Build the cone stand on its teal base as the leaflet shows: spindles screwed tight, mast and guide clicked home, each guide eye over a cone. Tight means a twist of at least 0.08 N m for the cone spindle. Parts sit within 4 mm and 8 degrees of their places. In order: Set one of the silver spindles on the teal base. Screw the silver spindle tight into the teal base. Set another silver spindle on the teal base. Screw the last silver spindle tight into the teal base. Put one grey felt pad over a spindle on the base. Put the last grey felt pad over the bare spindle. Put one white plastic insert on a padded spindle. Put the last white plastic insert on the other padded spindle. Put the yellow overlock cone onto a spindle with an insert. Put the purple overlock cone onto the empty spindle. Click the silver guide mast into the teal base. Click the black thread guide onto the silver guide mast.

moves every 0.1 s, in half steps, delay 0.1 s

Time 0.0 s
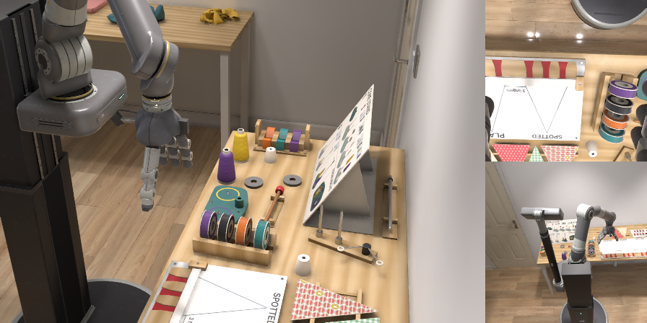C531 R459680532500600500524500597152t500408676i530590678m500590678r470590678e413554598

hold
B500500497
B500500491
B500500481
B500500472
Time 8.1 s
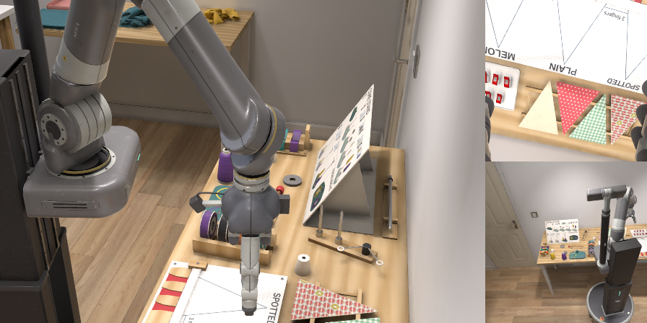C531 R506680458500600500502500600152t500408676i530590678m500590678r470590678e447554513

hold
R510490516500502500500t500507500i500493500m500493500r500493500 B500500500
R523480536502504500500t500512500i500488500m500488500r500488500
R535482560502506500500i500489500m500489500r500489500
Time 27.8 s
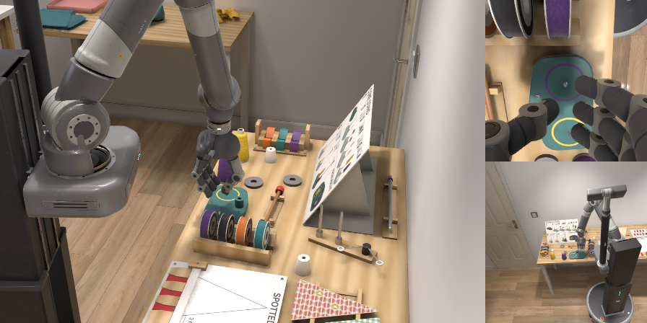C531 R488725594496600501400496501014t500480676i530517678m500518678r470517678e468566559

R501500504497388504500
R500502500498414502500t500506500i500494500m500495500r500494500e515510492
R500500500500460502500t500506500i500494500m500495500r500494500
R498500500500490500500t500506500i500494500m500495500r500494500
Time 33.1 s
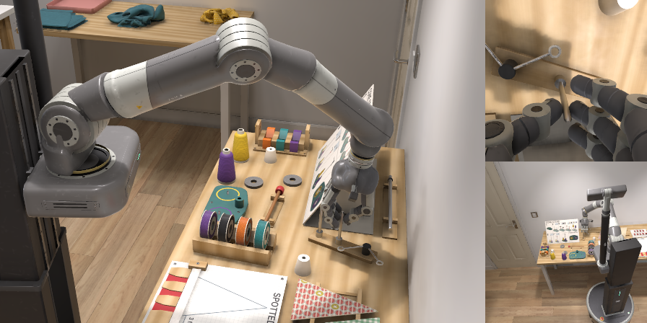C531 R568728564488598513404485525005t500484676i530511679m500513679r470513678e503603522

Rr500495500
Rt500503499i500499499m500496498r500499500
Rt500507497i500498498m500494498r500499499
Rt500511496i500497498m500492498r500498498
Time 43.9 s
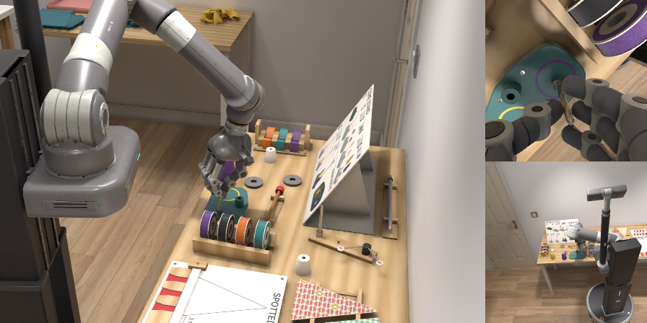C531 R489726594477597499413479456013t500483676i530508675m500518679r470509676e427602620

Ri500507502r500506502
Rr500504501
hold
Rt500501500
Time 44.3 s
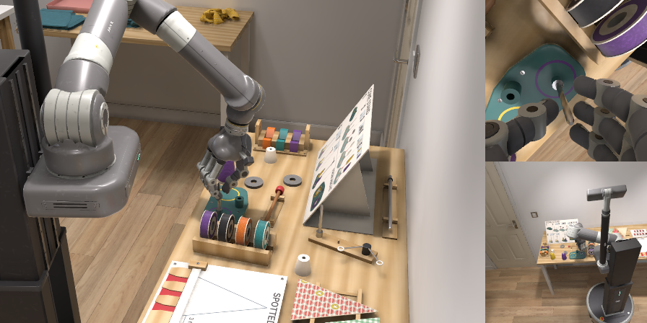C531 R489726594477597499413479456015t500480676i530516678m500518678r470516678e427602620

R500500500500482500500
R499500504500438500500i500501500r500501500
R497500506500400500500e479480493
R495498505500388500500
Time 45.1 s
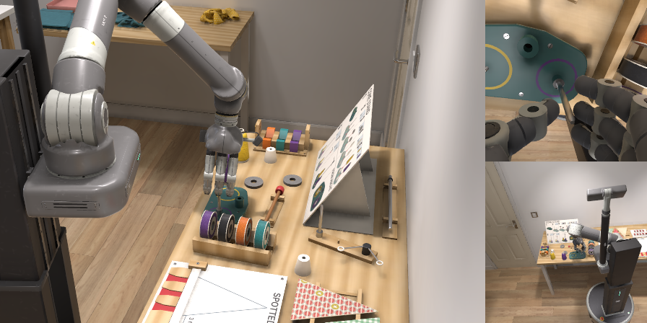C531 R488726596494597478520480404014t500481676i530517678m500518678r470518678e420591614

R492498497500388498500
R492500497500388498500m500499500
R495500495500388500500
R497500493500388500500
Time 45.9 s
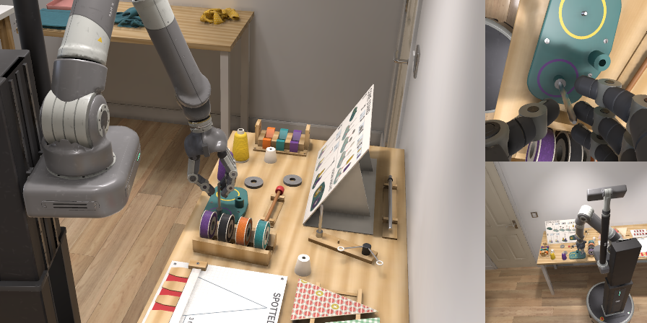C531 R487726594522597497593479530014t500481676i530517678m500518678r470518678e434567589

R501498496500436500500
R501500496500442500500
R501500496500444500500
R503500496500442502500
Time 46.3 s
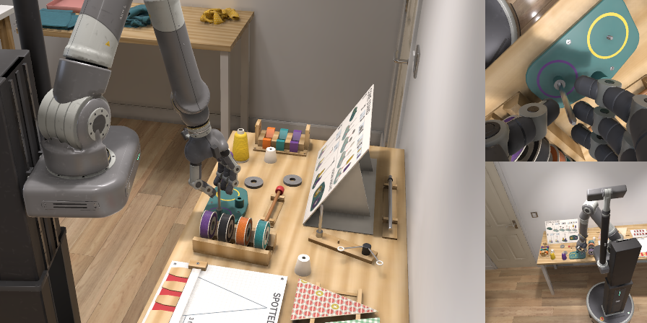C531 R487726594522597506573479565014t500481676i530517678m500518678r470518678e446564578

R503500496499440504500
R503500496501438504500
R503500496501436504500
R505500497499430504500
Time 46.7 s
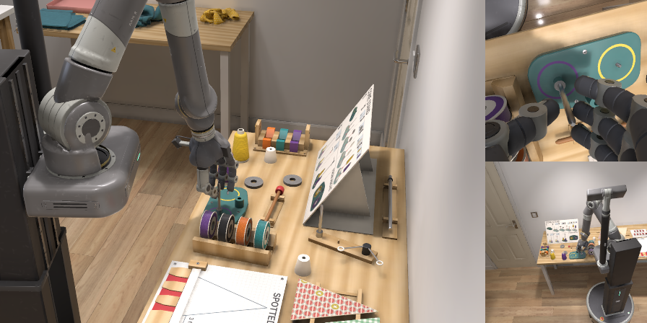C531 R487726593515598515535481592014t500481676i530517678m500518678r470518678e458563565

R504500499497424504500
R504500499495418503500e550510437
R504500499493406503500
R504500503491388503500
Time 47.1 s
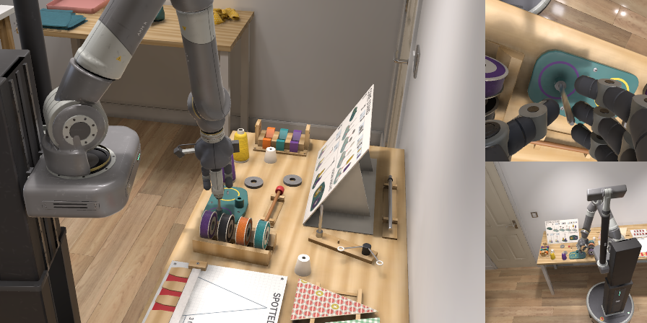C531 R488725593500599516462485591014t500481676i530517678m500517678r470518678e468565552

R508500503491386503500
R506500503492388501500
R502500502492388497500e529522486
R499500504493388495500
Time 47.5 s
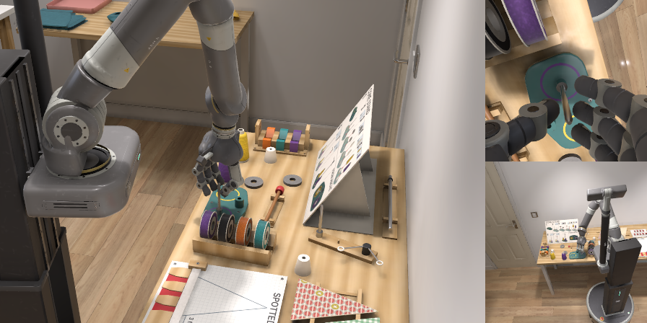C531 R489725594492600505405491531014t500481676i530517678m500517678r470518678e478570544

R499500506495386495500
R499500504497388495500t500505500i500496500m500494499r500496500
R500502502499388496500
R498500502500398498500m500495500r500496500
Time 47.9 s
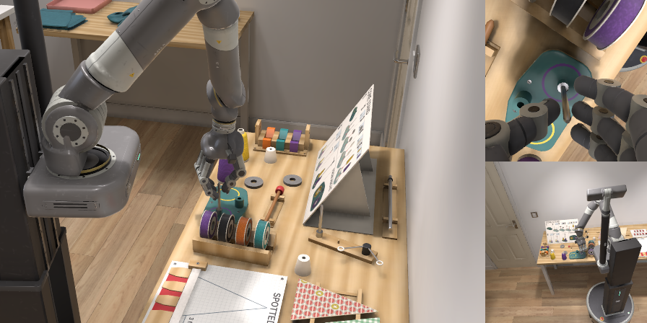C531 R489725594494600497415494448006t500484676i530514678m500513678r470515678e482574543

R498500502500440498500t500505500i500496500m500501500r500496500
Rt500499500i500496500m500501500r500496500
R498500500500498500500t500499500r500496501
Ri500496500r500496500
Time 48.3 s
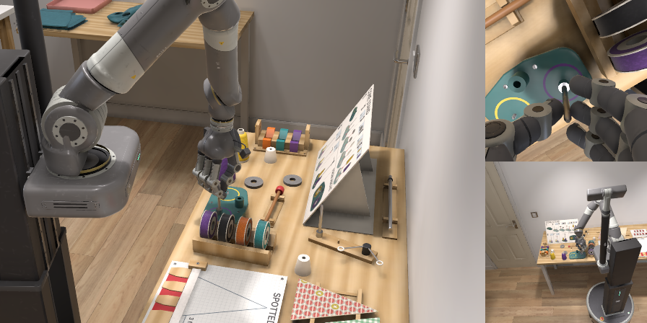C531 R488725595496600496425494434007t500484676i530511678m500515678r470511678e482574543

Ri500496500r500495500
Rt500506498i500499500m500497499r500498499
R500500500500512500500t500511496i500498498m500495498r500497498
R500500498500554500500t500514494i500496497m500493497r500496497
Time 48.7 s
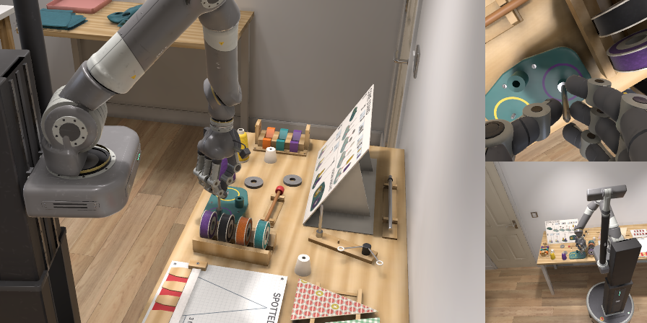C531 R488726595495600497419494441004t500486675i530507677m500513678r470506677e482574543

R501500496500594500500r500497498
R499498496500612500500t500512495i500497499m500492497r500497499e477482519
R497498493500616500500
R497498493500614500500
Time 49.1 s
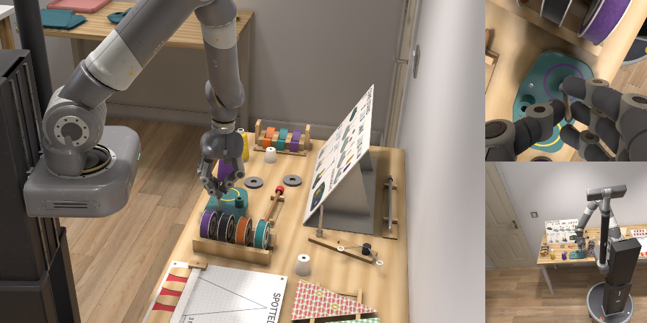C531 R489726594494600501401494510003t500488675i530504675m500514678r470504675e478571547

R495498495500614502500
R495500495500614502500m500491497
R495500495500614500500
R492498497500614500500m500490497
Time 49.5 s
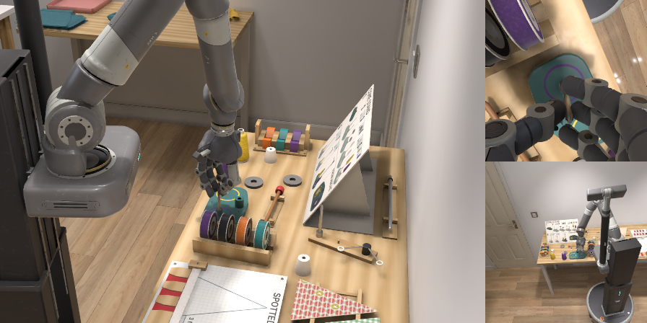C531 R489726594497600506453494588003t500489675i530504675m500515678r470503675e472567552

R492498499500614500500
R492500499500616500500
R494500501500616500500m500489496
R494500501500614502500t500509496
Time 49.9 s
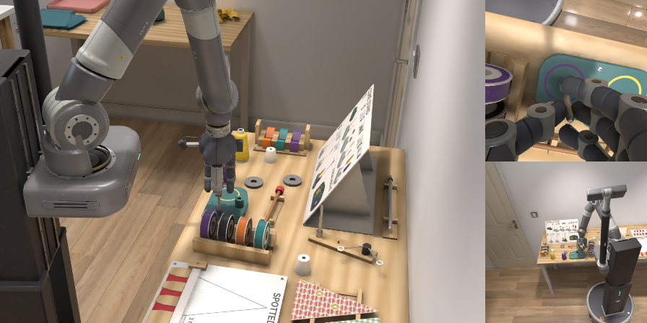C531 R488726594502600506528494596003t500489675i530504675m500515678r470503675e464565561

R494500501500614502500
R495500503498614500500m500488496
R495500503498614500500
R497500504500614500500
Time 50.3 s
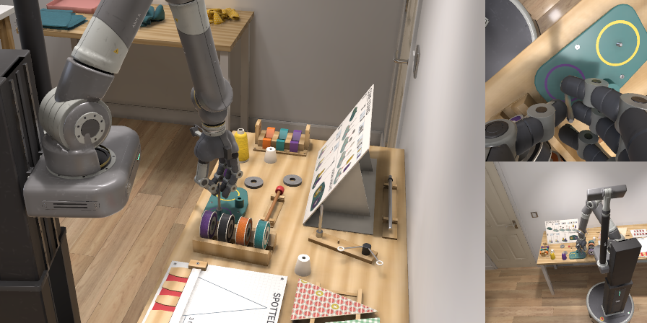C531 R487726594505600502591494541003t500489675i530504675m500515679r470503675e455564571

R499500504500614500500
R499500504498614500500e450510557
R500500502498612500500
R502500502500612500500
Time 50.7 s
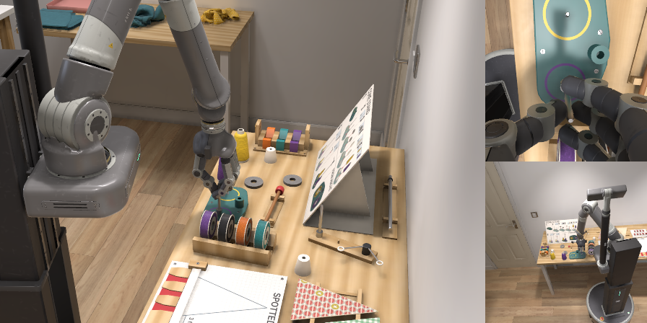C531 R487726595505600497590494456003t500489675i530504675m500515679r470503675e446566582

R502500500500612500500
R502500500498612500500
R502500500498614500500
R502500498500614500500
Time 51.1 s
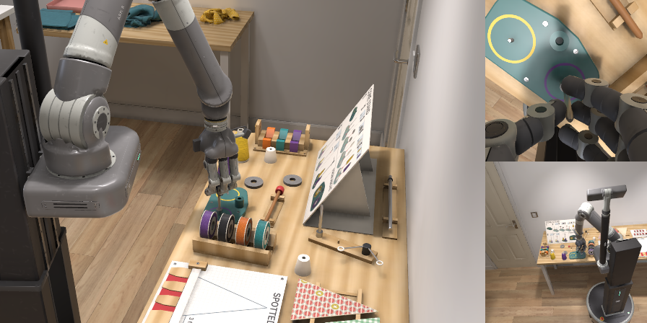C531 R488726595501600494523494403003t500489675i530504675m500515679r470503675e438571592

R503500496500612500500
R503500496498612500500
R501500496498612500500
R501500494500612500500i500499500m500488495
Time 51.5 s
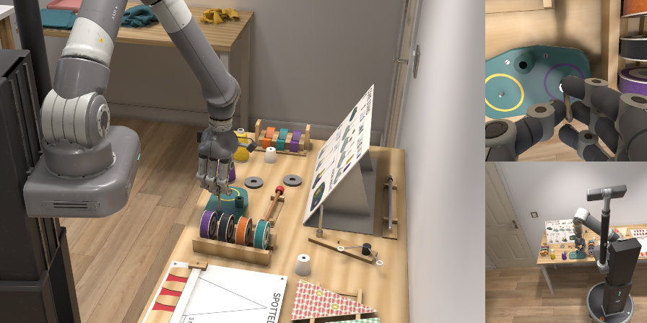C531 R488726595496600495441494420003t500488675i530504675m500514679r470503675e432577601

R499500494500602500500t500507497m500492497
R499500494500560500500t500502499i500499500m500498499
R497500495t500499500i500502500m500501500r500501500
Rt500498500i500503500m500502500r500503500
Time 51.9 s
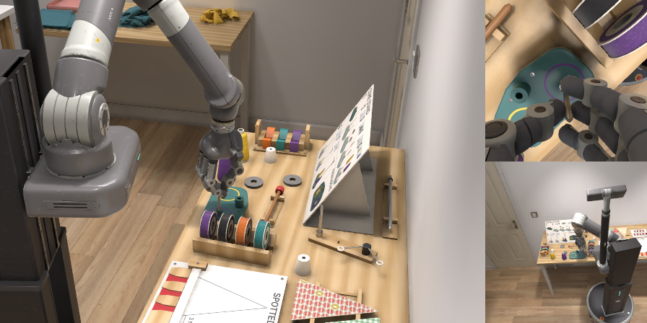C531 R489726595495600498410495457005t500487675i530503675m500515679r470503675e430581605

Rt500497500i500505500m500504500r500504500
Rt500496500i500507501m500505500r500506501
Rt500495500i500509502m500502500r500510502
Rt500495500i500508502r500509502
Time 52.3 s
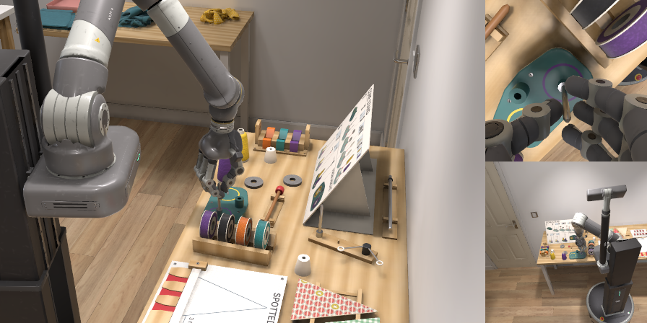C531 R488726594495600498410494456014t500482676i530512676m500519679r470511677e430580605

Rt500497500i500506502r500507502
Rt500499500i500504501m500499499r500504501
Ri500503501
Rr500502500
R500500500500490500500
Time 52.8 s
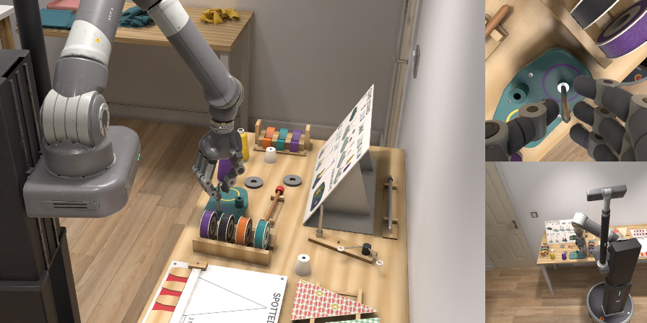C531 R488726594495600498410494456015t500480676i530517678m500518678r470517678e430580605

R500500500500448500500
R500500500500406500500
R498500500500390500500
R498498502500388500500
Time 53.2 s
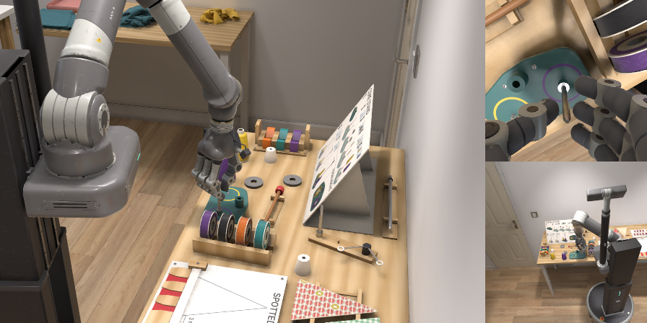C531 R488726594497600495451494413015t500480676i530517678m500518678r470517678e434576600

R496498501500386500500
R496500499500388500500
R498500500500388500500
R498500500500388500500
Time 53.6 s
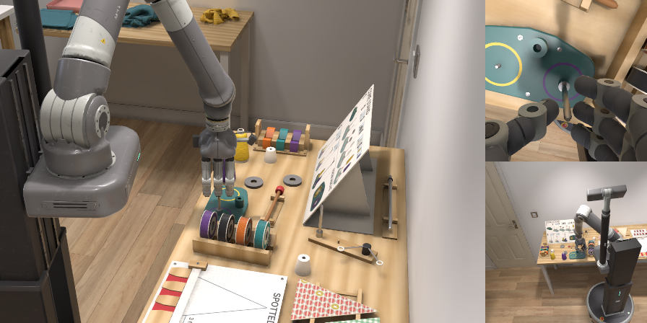C531 R488726595502600494535494407015t500480676i530517678m500518678r470517678e439570591

R496500497500388500500
R498498498500388500500
R499498496500388500500
R499500496500388500500
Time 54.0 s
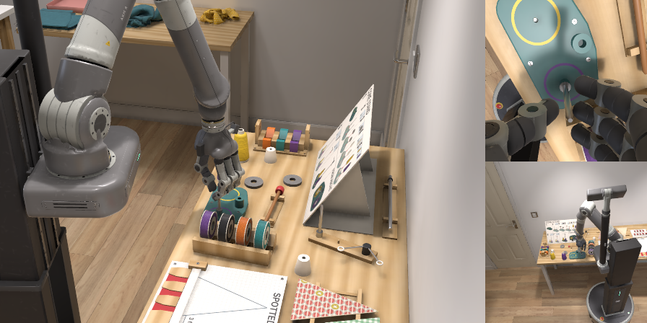C531 R488726595506600497590494457015t500480676i530517678m500518678r470518678e447566581

R500500498500388502500
R500500498500388502500
R501500496502388500500
R501500496502388500500
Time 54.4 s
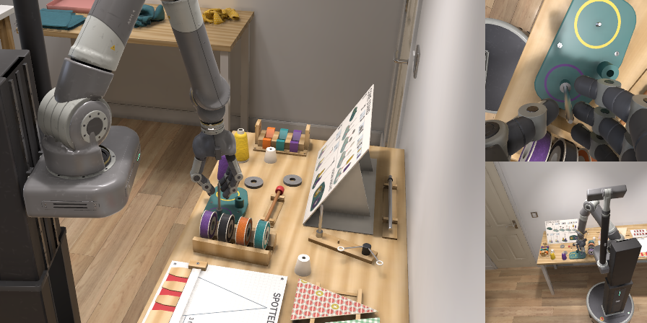C531 R487726594506600502591494542015t500480676i530517678m500518678r470518678e456564571

R503498496500390502500
R502500498500390502500
R504500501500388500500
R502500498500388500500
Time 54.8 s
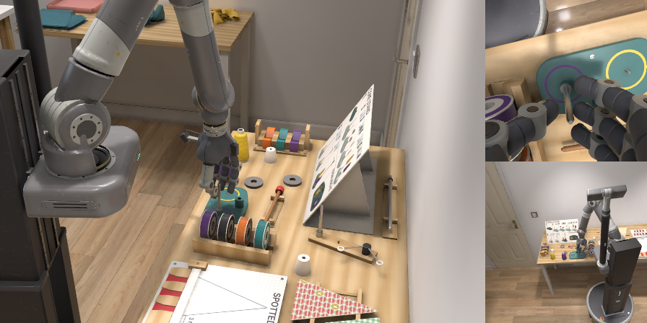C531 R488726594502600506527494596015t500480676i530517678m500518678r470518678e464565561

R502500498500388500500
R502502500500388502500e537514461
R504500503500388502500
R502500502502388500500
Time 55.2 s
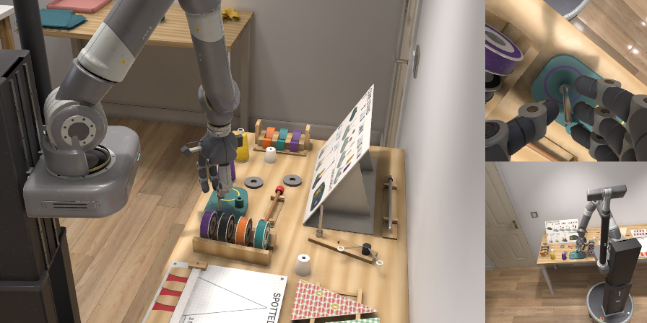C531 R488726594496600504435494576015t500480676i530517678m500518678r470518678e472568552

R502500500502388500500
R502500502500388500500
R501500504500386500500
R499502504500388500500t500505500i500495500m500496500r500496500e522516487
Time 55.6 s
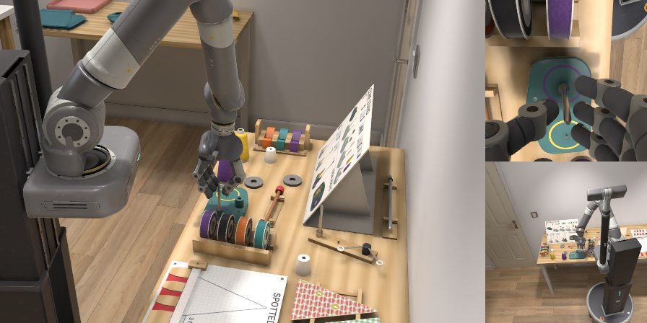C531 R489726594494600501401494510015t500480676i530517678m500518678r470518678e479572545

R498500502500388500500
R498500502500398500500i500495500m500496500r500496500
R500500502500440500500t500505500i500495500m500496500r500495500
R500500500t500500501i500495500m500496500
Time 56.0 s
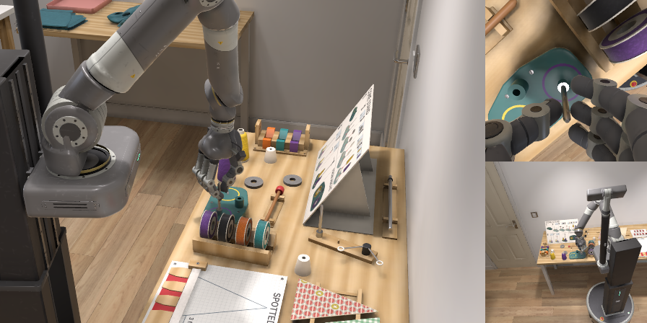C531 R488726595495600496422494437007t500484676i530512678m500514678r470514678e482575543

Rt500499500i500495500m500501500r500495500
Rm500501500r500495500
Rt500505498i500499499m500498499r500499499
R500500500500500500500t500510496i500498498m500494498r500498498
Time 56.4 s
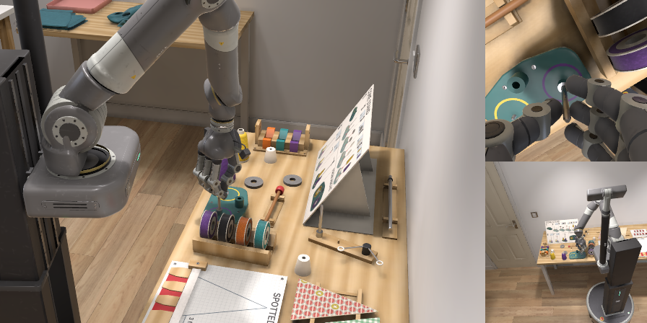C531 R488726595495600496424494435007t500484676i530507678m500514678r470508678e482574543

R500500500500510500500t500515494i500496497m500492497r500497497
R498500498500552500500i500496498m500492497
R499498496500594500500
R497498495500612500500t500511495m500491497
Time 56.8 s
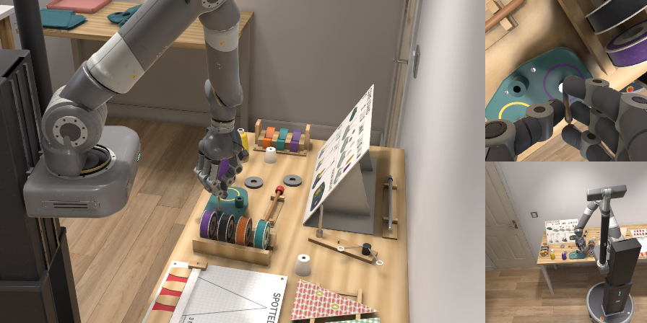C531 R489726595495600498410494458003t500488675i530504675m500514678r470506675e481573544

R497498495500616500500r500499500
R497498495500616500500
R495500495500614500500
R495500495500614500500
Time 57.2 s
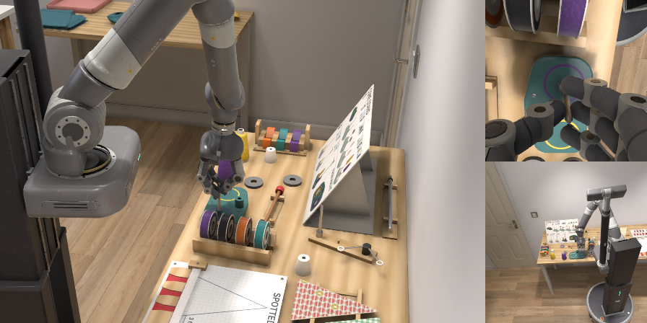C531 R489726594495600503409494542003t500488675i530503675m500514678r470505675e475569549

R494498497500614502500
R494498497500614502500
R494500497500616500500
R492500499500616500500t500510496m500490496
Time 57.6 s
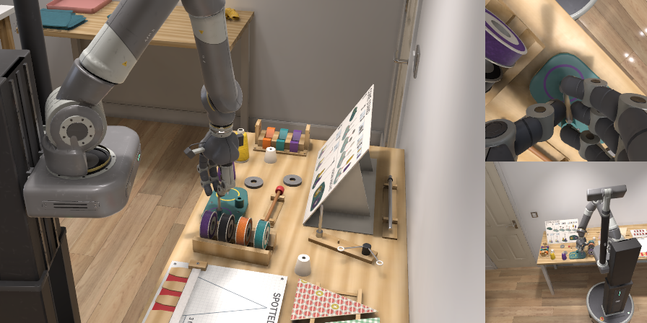C531 R488726594499600506485494599003t500489675i530503675m500515679r470505675e468566556

R494498501500614500500m500489496
R496500501498614500500
R496500501498614500500
R495498503500614500500
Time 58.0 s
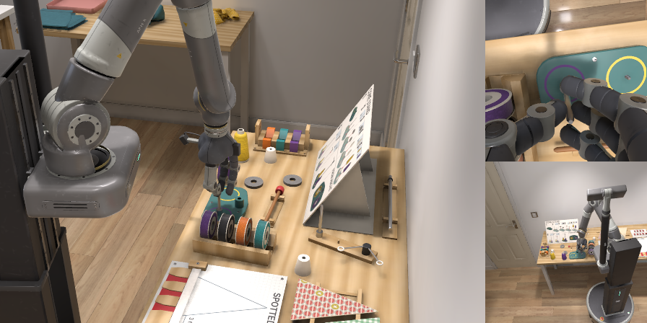C531 R488726594504600504566494575003t500489675i530503675m500515679r470505675e460564566

R498500502500614500500
R500500502500614500500i500499500m500487495e453504555
R500500502498612500500
R500500502498612500500
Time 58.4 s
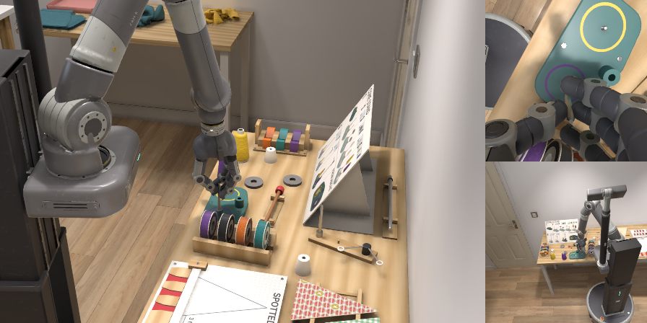C531 R487726594505600500600495497003t500489675i530503675m500515679r470505675e450565578

R500500500500612500500
R500500500500612500500
R500500500498612500500
R500500498498612500500
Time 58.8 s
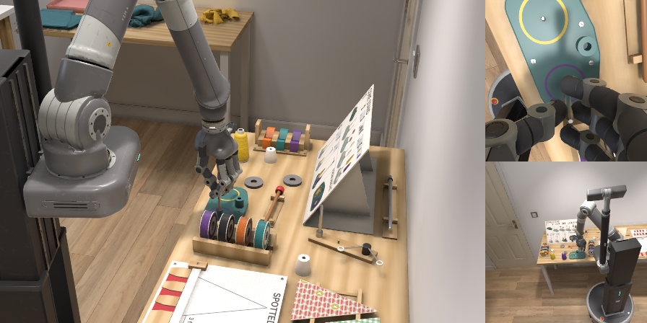C531 R488726595504600496570495429003t500489675i530502675m500515679r470505675e442569588

R501500496498614500500
R501500496500612500500
R501500496500612500500
R501500496500612500500
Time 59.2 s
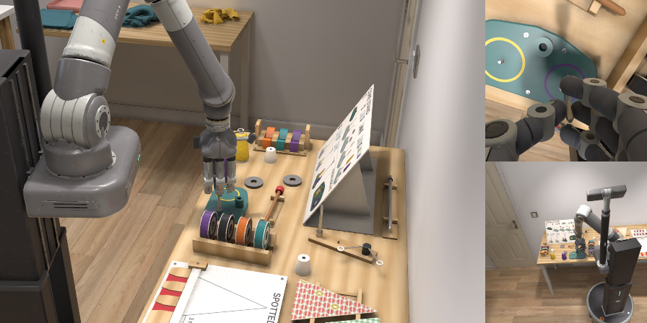C531 R488726595499600495480495402003t500489675i530502675m500515679r470505675e435574597

R501500494498612502500
R499500494500612502500
R499500494500602500500t500507497m500491497r500499500
R497500495500560500500t500502499m500497499r500499500
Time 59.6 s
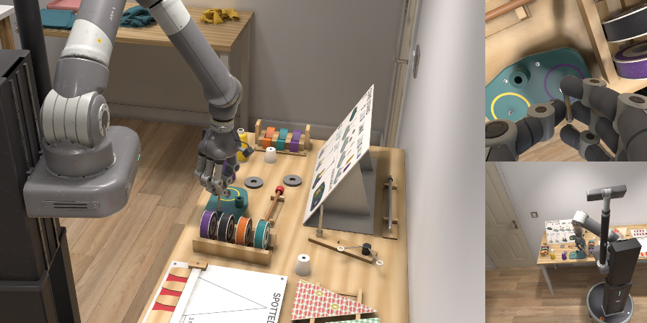C531 R489726595495600497419495442003t500489675i530502675m500515679r470505675e430581605

Rt500499500i500501500m500501500r500501500
R497500495498502502500t500498500i500503500m500502500r500503500
Rt500497500i500504500m500504500r500505500
Rt500496500i500506501m500505500r500506501
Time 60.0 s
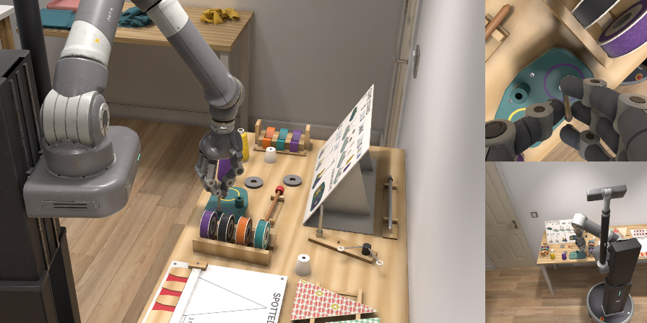C531 R489726595495600497410494457008t500485676i530504675m500517679r470506675e429582606

Rt500487500i500517502m500511500r500515502
Rt500486499i500517502m500507499r500515502
Rt500490500i500514502r500512502
Rt500496500
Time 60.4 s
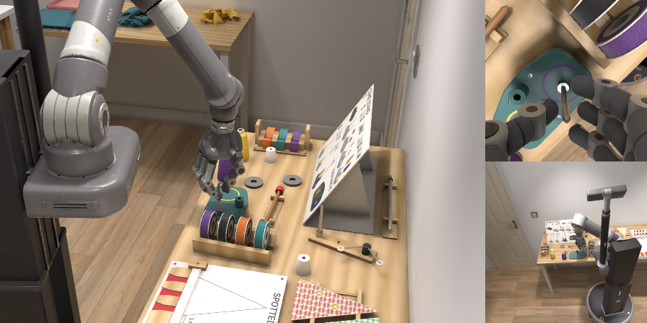C531 R488726594494600497410494457028t500473675i530521677m500525678r470521677e429582606

Ri500504501r500503501
Rt500501500
R500502500500488500500
R500504500500448500500r500501500
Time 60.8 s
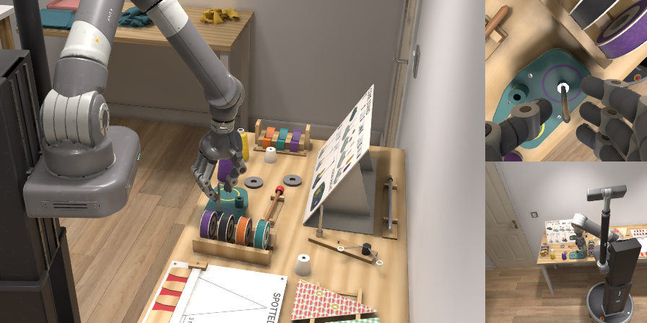C531 R488726594495600496414494449029t500473676i530524678m500525678r470524678e429581606

R500506502502408500500
R498510502502390500500m500499500
R498516500500388500500
R498520502500390500500
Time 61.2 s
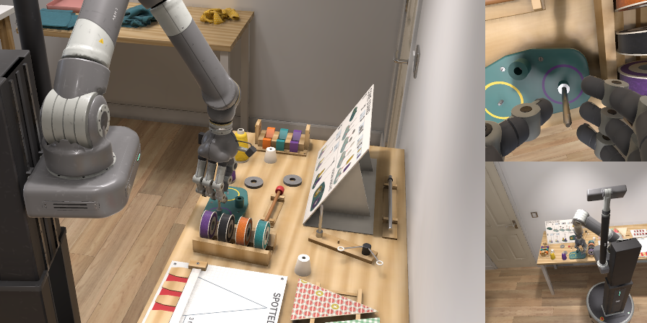C531 R488729595498600494470494405028t500473676i530524678m500525678r470524678e436577600

R498522502500390500500
R498524500500388500500
R496526499500388500500
R496528499502390500500
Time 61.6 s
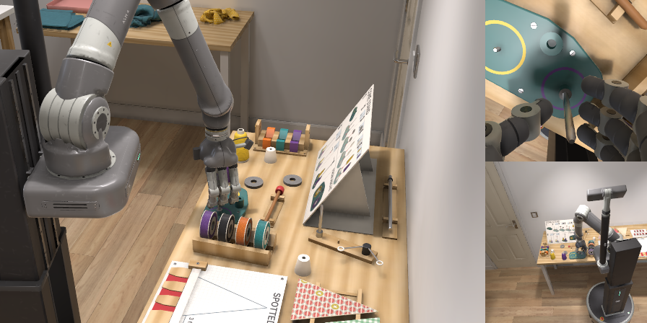C531 R488734595503600494553494415028t500473676i530524678m500524678r470524678e446575594

R498528498502390500500
R498524498500390500500
R496522497500390500500
R496520497502390500500
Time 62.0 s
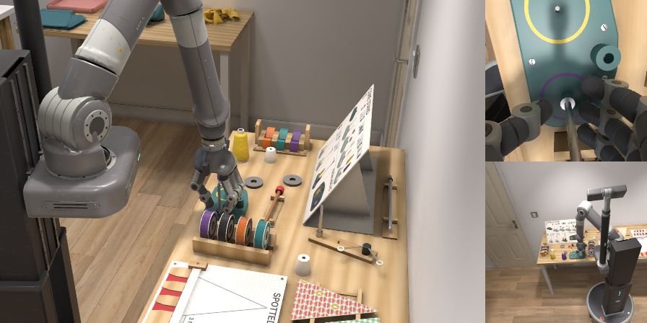C531 R487741595506600499600494496028t500473676i530524678m500524678r470524678e459576586

R499518496502390502500
R501512496500390502500
R499506496500400500500
R498504498500442500500
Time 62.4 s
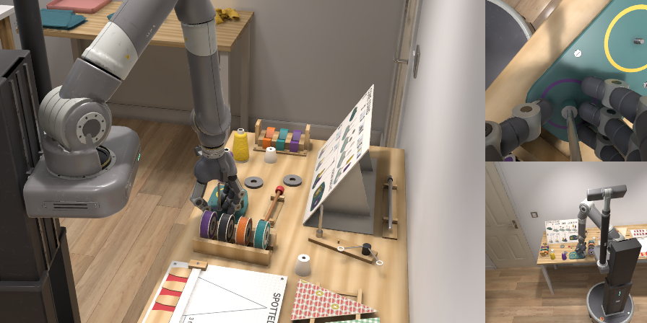C531 R487743594505600504574494567027t500474675i530524678m500524678r470524678e468577579

R501504496500484500500t500499501
hold
Rt500498501
Rt500503501i500495500m500496500r500495500
hold
